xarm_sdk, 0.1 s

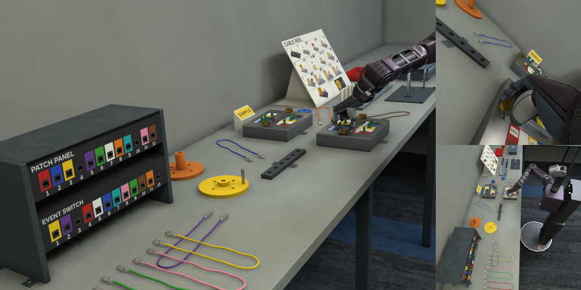R 466 -125 57, 0 1 -100, 99 13 0, 16, tips 7 23 104, 22 49 105, 1 55 106, -8 36 47, -18 35 43. Base. Camera -289 1181 529, 67 -67 -32, -72 -69 -8
arm.set_servo_cartesian([466.2, -124.6, 56.7, 179.9, -0.3, 97.3])
arm.set_gripper_position(168)
arm.move_thumb(7.4, 23.5, 103.6)
arm.move_index(21.8, 48.7, 104.8)
arm.move_middle(1.0, 55.3, 105.8)
arm.move_ring(-8.4, 36.1, 47.2)
arm.move_little(-18.3, 35.3, 43.0)
base.move(0.0, 0.0, 0.0)

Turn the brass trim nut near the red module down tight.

arm.set_servo_cartesian([466.0, -126.9, 56.3, 180.3, -0.1, 96.6])
arm.set_gripper_position(229)
arm.move_thumb(8.4, 19.5, 103.6)
arm.move_index(21.8, 52.7, 104.8)
arm.move_middle(-1.0, 59.3, 105.8)
arm.move_ring(-8.5, 36.3, 47.0)
arm.move_little(-18.0, 35.4, 43.1)
base.move(0.2, 0.0, 0.0)
